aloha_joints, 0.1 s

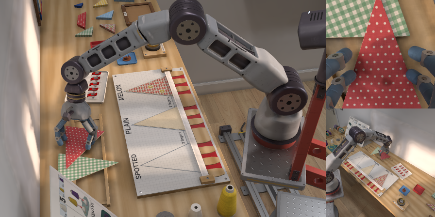R joints -15 46 76 23 55 -1, 955 253 35, 0 33 -94, 100 4 1, 76, tips 18 -46 146, 18 46 147, -18 46 147, -18 -46 147. Torso joints 345. Base. Camera 451 1183 1074, 16 -73 -66, -97 -22 1
[-0.255, 0.809, 1.325, 0.401, 0.962, -0.013, 0.60, 0.018, -0.046, 0.146, 0.018, 0.046, 0.147, -0.018, 0.046, 0.147, -0.018, -0.046, 0.147, 0.345, 0.000, 0.000, 0.000]

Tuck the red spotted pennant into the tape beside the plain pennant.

[-0.240, 0.805, 1.335, 0.403, 0.961, -0.030, 0.60, 0.018, -0.046, 0.146, 0.018, 0.045, 0.147, -0.018, 0.046, 0.147, -0.018, -0.046, 0.147, 0.345, 0.000, 0.000, 0.000]
